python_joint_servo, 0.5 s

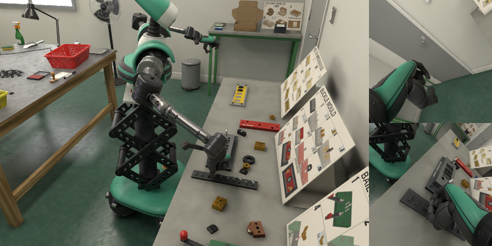R joints 74 100 -89 59 136 -88 -120, 260 -661 9, -1 -6 -100, 32 94 -7, 0, tips 18 40 106, 20 51 107, 6 43 72, -10 40 64, -21 39 58. L joints 79 117 -80 133 37 -34 51, 442 468 129, 37 24 -90, -92 -4 -39, 14, tips 17 -27 106, 17 -67 108, 6 -44 74, -10 -40 66, -21 -39 60. Torso joints 222. Base. Camera 92 -1482 731, 7 86 -51, 100 -8 -1
right.servo_j([1.297, 1.748, -1.548, 1.031, 2.373, -1.537, -2.090])
right.gripper.move(0.000)
right.move_thumb(0.018, 0.040, 0.106)
right.move_index(0.020, 0.051, 0.107)
right.move_middle(0.006, 0.043, 0.072)
right.move_ring(-0.010, 0.040, 0.064)
right.move_little(-0.021, 0.039, 0.058)
left.servo_j([1.386, 2.040, -1.397, 2.318, 0.653, -0.590, 0.898])
left.gripper.move(0.014)
left.move_thumb(0.017, -0.027, 0.106)
left.move_index(0.017, -0.067, 0.108)
left.move_middle(0.006, -0.044, 0.074)
left.move_ring(-0.010, -0.040, 0.066)
left.move_little(-0.021, -0.039, 0.060)
torso.move(0.222)
base.move(0.000, 0.000, 0.000)

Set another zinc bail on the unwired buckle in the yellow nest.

right.servo_j([1.302, 1.758, -1.524, 1.035, 2.357, -1.559, -2.077])
right.move_thumb(0.018, 0.043, 0.104)
right.move_index(0.020, 0.047, 0.105)
right.move_middle(0.006, 0.043, 0.066)
right.move_ring(-0.010, 0.040, 0.059)
right.move_little(-0.021, 0.040, 0.053)
